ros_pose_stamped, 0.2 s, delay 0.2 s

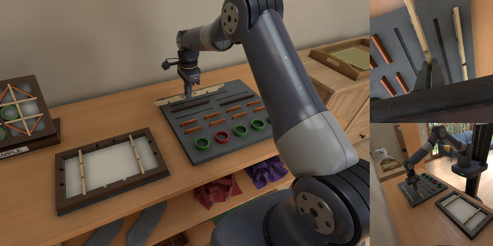R 670 -8 86, 0 -1 -100, 100 0 0, 6. Base. Camera 6 302 605, 67 -30 -68, -41 -91 0
pose: {position: {x: 0.6698, y: -0.0079, z: 0.0861}, orientation: {x: 0.708, y: 0.706, z: -0.001, w: 0.003}}
gripper: {position: 0.0063}
base: {forward: 0.0000, left: 0.0000, turn_left: 0.000}

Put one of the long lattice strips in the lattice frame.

pose: {position: {x: 0.6335, y: 0.0852, z: 0.0853}, orientation: {x: 0.708, y: 0.706, z: -0.001, w: 0.001}}
gripper: {position: 0.0003}
